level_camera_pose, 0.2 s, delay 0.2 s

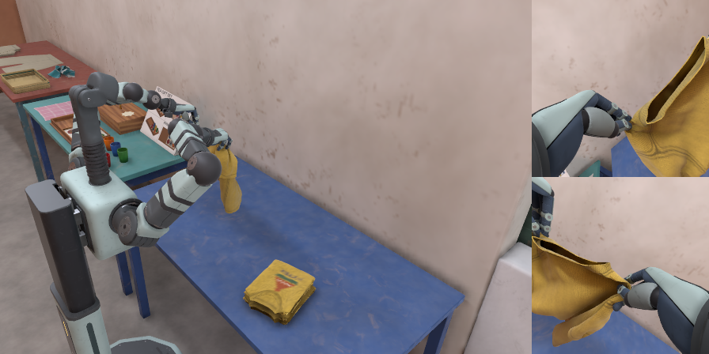R -159 705 1406, 3 88 48, 72 -35 60, 0, tips 17 59 94, 17 71 108, 4 31 101, -11 56 102. L -262 695 1565, 39 92 7, -72 35 -60, 0, tips 12 -35 104, 18 -42 105, 3 -39 105, -10 -38 102. Base. Camera 1151, 1 51 86, 100 -2 0
R460676601503588548572465560000t500500500i500500500m500500500r500500500 L434674641539592507428535440000t500500500i500500500m500500500r500500500 B500500500

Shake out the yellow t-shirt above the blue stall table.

R463671604502588547572466561000t500512490i500487500m501496497r500501501 L438668644538592506428534440000t507460473i496527484m502512493r500501501
